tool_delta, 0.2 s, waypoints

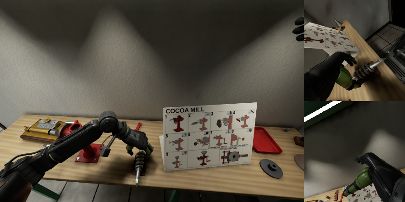R 270 35 226, -75 50 44, 48 -6 88, 96, tips 15 -12 123, 21 106 124, 4 106 125, -13 107 122, -28 104 102. L -57 531 265, -1 100 0, -100 -1 7, 54, tips 15 -12 124, 24 -81 125, 6 -81 125, -10 -40 66, -21 -39 60. Base. Head 4 40. Camera 606, 0 64 77, 100 0 0

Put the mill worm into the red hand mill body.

R500500500t500500500 L500499521501500500500t500500500i500500500m500500500r500501500l501500500 B500500500
